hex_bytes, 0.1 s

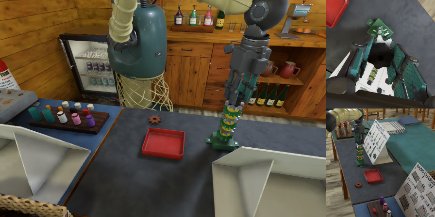R 234 273 438, 0 100 1, 97 0 25, 37. Camera 500, 0 60 80, 100 0 0

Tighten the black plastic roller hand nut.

7FC8068007FB800ABEC1A
